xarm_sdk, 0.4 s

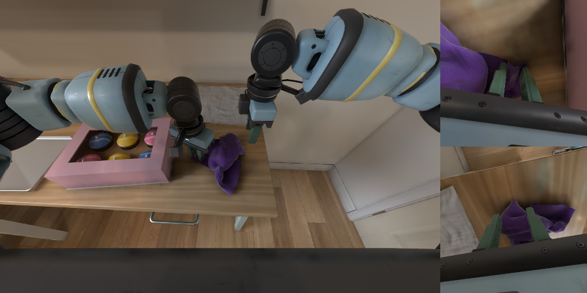R 488 -88 101, 0 1 -100, -100 0 0, 42. L 470 74 13, 1 -1 -100, 45 89 0, 23. Base. Head 0 52. Camera 202 0 403, 62 0 -79, 0 -100 0
right.set_servo_cartesian([488.4, -88.1, 100.7, -179.9, 0.8, -89.9])
right.set_gripper_position(324)
left.set_servo_cartesian([470.3, 73.8, 13.3, -179.7, 0.6, 153.0])
left.set_gripper_position(175)
base.move(0.0, 0.0, 0.0)
head.move(0.0, 52.0)

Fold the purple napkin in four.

right.set_servo_cartesian([488.9, -88.0, 100.4, -179.9, 0.8, -89.9])
left.set_servo_cartesian([470.0, 74.2, 10.3, -179.7, 0.4, 152.9])
left.set_gripper_position(119)
head.move(-0.1, 52.0)
